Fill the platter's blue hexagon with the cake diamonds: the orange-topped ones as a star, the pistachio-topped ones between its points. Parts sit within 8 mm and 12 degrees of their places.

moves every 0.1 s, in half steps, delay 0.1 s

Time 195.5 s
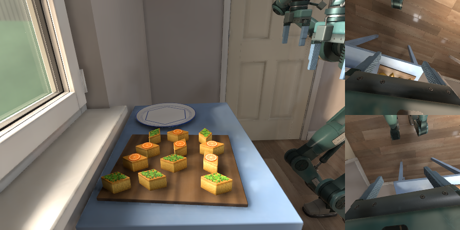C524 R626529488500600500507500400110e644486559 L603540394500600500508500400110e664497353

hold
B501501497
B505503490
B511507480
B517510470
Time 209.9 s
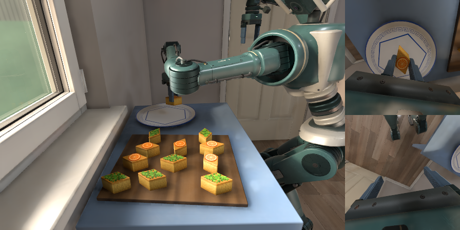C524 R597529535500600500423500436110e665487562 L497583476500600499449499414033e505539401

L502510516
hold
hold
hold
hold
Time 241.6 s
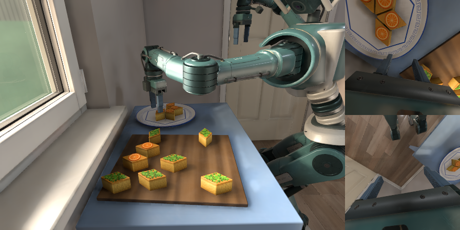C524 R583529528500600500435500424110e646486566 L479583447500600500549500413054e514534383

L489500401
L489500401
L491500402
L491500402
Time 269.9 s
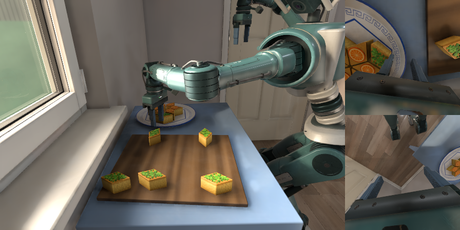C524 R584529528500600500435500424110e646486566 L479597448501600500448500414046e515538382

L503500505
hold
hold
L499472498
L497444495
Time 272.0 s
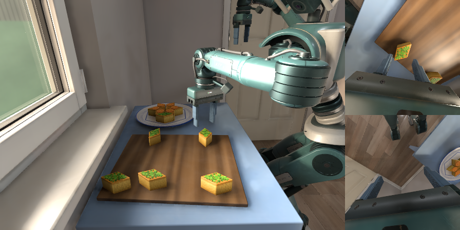C524 R584529528500600500435500424110e646486566 L523583413499600500410499457054e556529345

hold
hold
L500518500
L499538498
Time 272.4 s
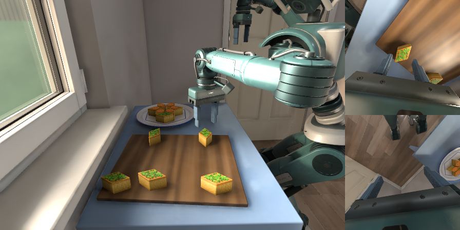C524 R584529528500600500435500424110e646486566 L524583412500600500409500458054e557529345

L499546498
L500544500499500502497
L500536500
L500524500500500500497
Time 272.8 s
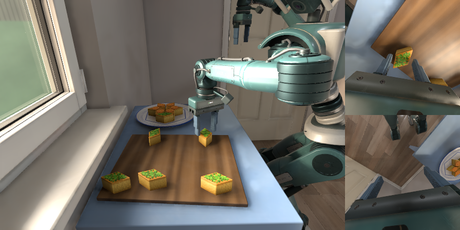C524 R584529528500600500435500424110e646486566 L524592412500600500409500458052e556528345

L500512500500500500497
L500502500500500500497
L500500500500500500497
L500500500500500500497
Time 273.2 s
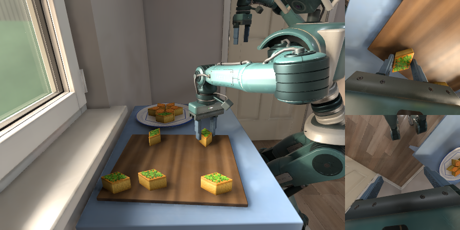C524 R584529528500600500435500424110e646486566 L524595412500600500409500458046e555528345

L500500500500500500497
L500500500500500500497
L500500500500500500497
L500500500500500500497
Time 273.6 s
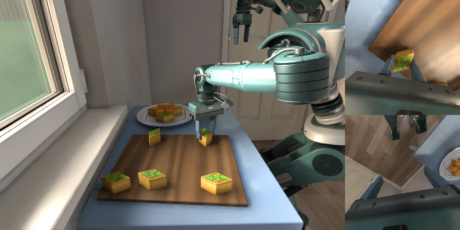C524 R584529528500600500435500424110e646486566 L524595412500600500409500458040e555528345

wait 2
L500500500500500500497
L500496500
L500474500
L499452502500500500497e505510497
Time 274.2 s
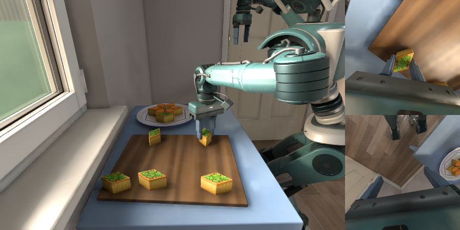C524 R583529528500600500435500424110e646486566 L524594412500600500409500458037e556528345

L498440506500502500500
L496442513501504498500
L490458533501508498500
L484474554500512500497
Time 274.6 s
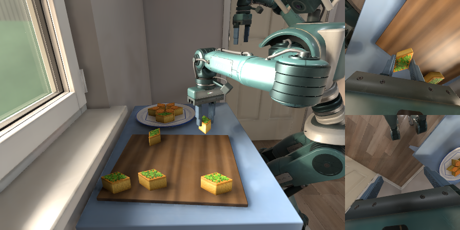C524 R584529528500600500435500424110e646486566 L523582414500600500408500460036e555529345

L479486573500516500500
L475496584500518500500
L474500588500520500500
L474500588500520500500
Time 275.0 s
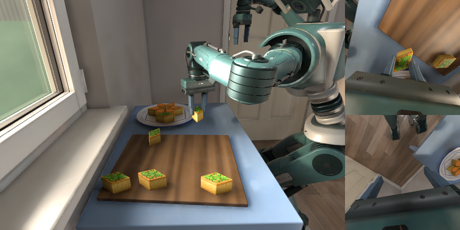C524 R583529528500600500435500424110e646486566 L518580431500600500404500472035e537531356

L472500588502520501497
L472500590502520501500
L474500590500520500500
L474502588500520500500e451502583
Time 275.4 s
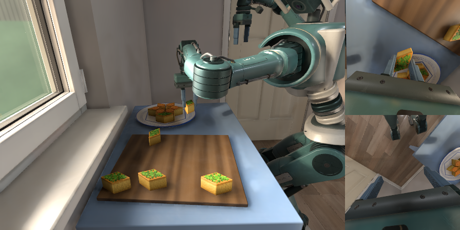C524 R584529528500600500435500424110e646486566 L512580450501600500401501487034e520533374

L477512579501518502500
L480520567501514502500
L486524548500510500500
L489522530502508501497
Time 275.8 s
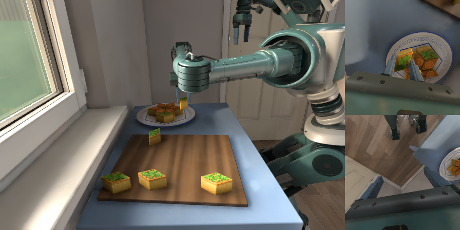C524 R584529528500600500435500424110e646486566 L507583466500600499400500499033e511535391

L496514515502504501500
hold
hold
hold
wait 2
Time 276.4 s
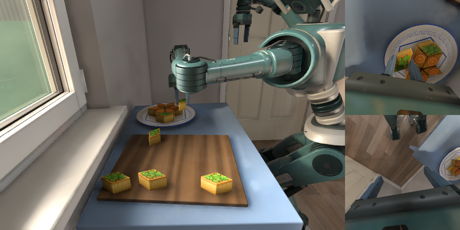C524 R584529528500600500435500424110e646486566 L506585469500600500400500502032e510536395

L498520499
L496540499
L498546499
L500540500
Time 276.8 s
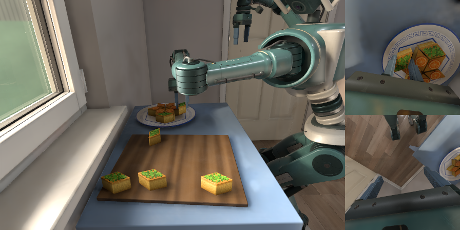C524 R583529528500600500435500424110e646486566 L506591469500600500400500502032e510537394

L500530500
L500518500
L500508500
hold
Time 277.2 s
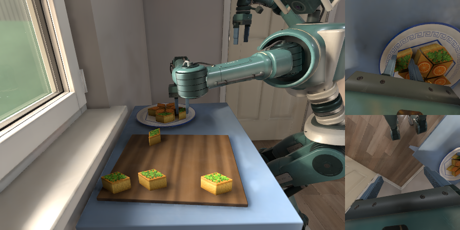C524 R584529528500600500435500424110e646486566 L506597469500600500400500502032e510540394

hold
L500502500500500500514
hold
hold
hold
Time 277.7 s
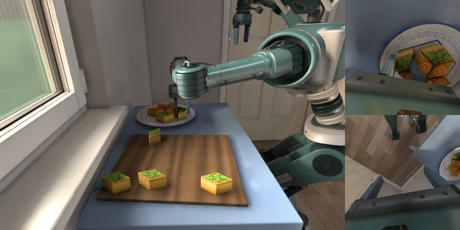C524 R584529528500600500435500424110e646486566 L506597469500600500400500502045e510540394

L500484500
L500454500
L506446500
L516462501
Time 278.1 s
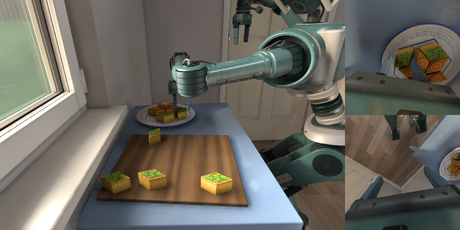C524 R583529528500600500435500424110e646486566 L506591469500600500400500502046e510539394

L538484499
L565496500
L567508499e499500502
L544520500e499502502
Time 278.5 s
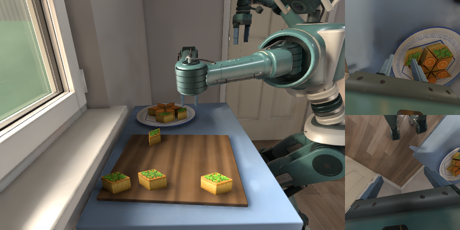C524 R584529528500600500435500424110e646486566 L516588469500600500400500502046e510537394

L519534499e501508504
L504548499
L494542500
L483520501
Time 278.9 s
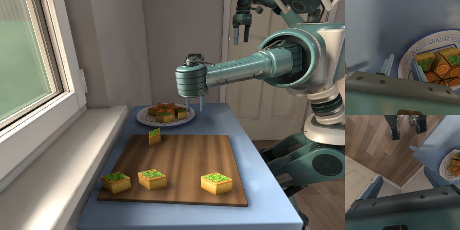C524 R584529528500600500435500424110e646486566 L520596469500600500400500502046e510539395

L481504501
L483498501
L489498501
L496500501
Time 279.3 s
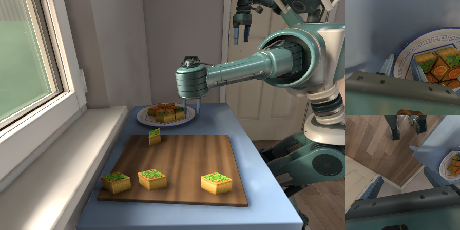C524 R584529528500600500435500424110e646486566 L516597469500600500400500502046e510540394

hold
hold
L502472499
L504444499
L500440494
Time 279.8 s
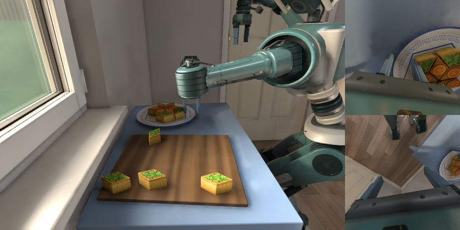C524 R583529528500600500435500424110e646486566 L516595469500600500400500502046e510539394

L491452487498500501508
L477468470498498499500
L462482451500496500500
L451492433500496500500
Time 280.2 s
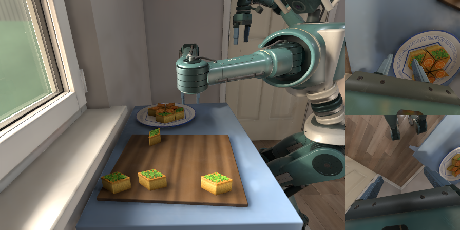C524 R584529528500600500435500424110e646486566 L514584466500600499400500501054e511536392

L445498424500496500500
L443500419500496500500
L443500417500496500500
L443500417500496500500
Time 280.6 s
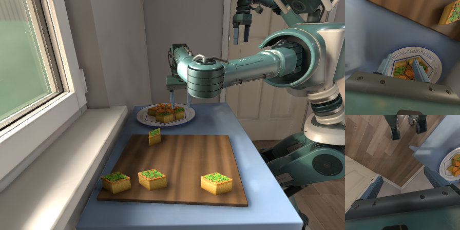C524 R584529528500600500435500424110e646486566 L502583450500600500400500498054e518534377

L443500419499496502500
L443500419499496502500
L443498419500496500500
L449498427498496499500
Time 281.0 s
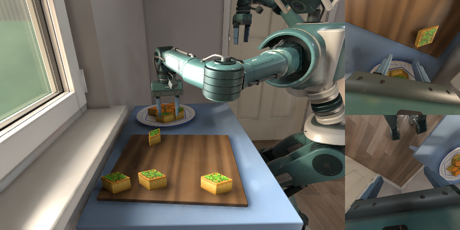C524 R584529528500600500435500424110e646486566 L490583431500600500400500495054e526533366

L456500437498496501500
L468500453499496502500
L479500471
L489500486
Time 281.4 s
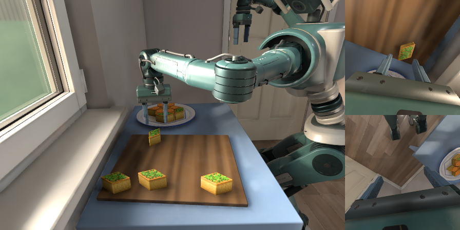C524 R584529528500600500435500424110e646486566 L480583417500600500400500492054e530532362

hold
hold
hold
L499520502
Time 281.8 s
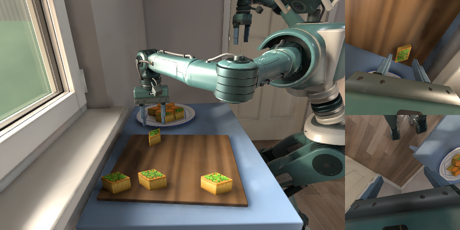C524 R584529528500600500435500424110e646486566 L479583416499600500400499492054e530532361

L498540501501500498500
L498548501
L500546500500500500497
L502536501
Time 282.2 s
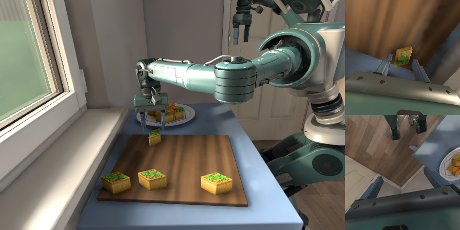C524 R583529528500600500435500424110e646486566 L479591416500600500400500492054e530532362

L500524500500500500497
L500512500
L500504500500500500497
L500500500
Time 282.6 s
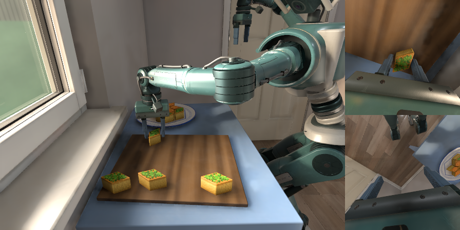C524 R583529528500600500435500424110e646486566 L479595416500600500400500492046e530533362

L500498500500500500497
hold
L500500500500500500497
hold
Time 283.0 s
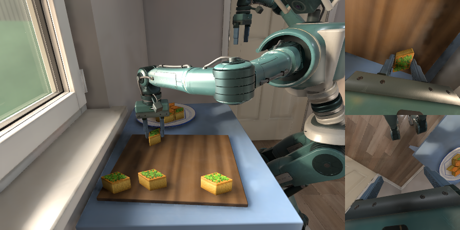C524 R584529528500600500435500424110e646486566 L479595416500600500400500492040e530533362

L500500500500500500497
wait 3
L500496500502500501497
L500476500
L499452502
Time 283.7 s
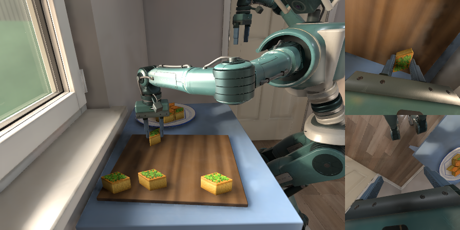C524 R583529528500600500435500424110e646486566 L479595416500600500400500492038e530533362

L502440507500498500500
L506442516500494500497
L512456537500486500500
L521472556498480499500
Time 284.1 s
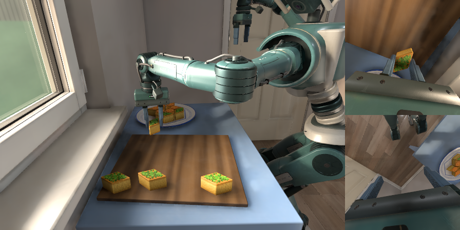C524 R584529528500600500435500424110e646486566 L479583418500600501401500490036e530532362

Re502500501 L527488579498472499500e467500536
L531498592500466500497
L533498599500464500500
L536500598501464498500
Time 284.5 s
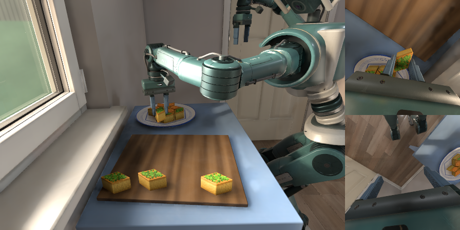C524 R584529528500600500435500424110e646486566 L485580434500600500405500470035e523532370

L536500598502464499500
L535500600502464501500
L533500599500464500497
L533500599501464498500
